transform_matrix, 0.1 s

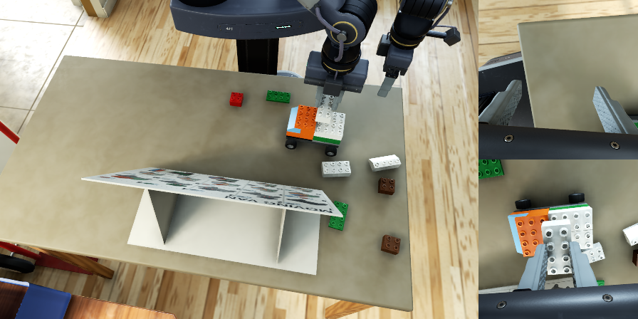R 431 139 148, 0 -1 -100, 26 96 -1, 25. L 322 304 91, 1 -1 -100, 95 -33 1, 82. Base. Camera 895 -20 773, -47 -5 -88, 0 100 -5
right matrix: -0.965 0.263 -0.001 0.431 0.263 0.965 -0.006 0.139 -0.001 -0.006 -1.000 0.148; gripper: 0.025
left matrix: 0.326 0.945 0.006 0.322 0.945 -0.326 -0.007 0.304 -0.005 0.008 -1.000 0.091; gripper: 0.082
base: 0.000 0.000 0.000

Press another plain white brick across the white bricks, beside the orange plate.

right matrix: -0.970 0.242 0.002 0.434 0.242 0.970 0.000 0.150 -0.002 0.000 -1.000 0.124; gripper: 0.014
left matrix: 0.439 0.899 -0.003 0.313 0.899 -0.439 -0.003 0.320 -0.004 -0.001 -1.000 0.078
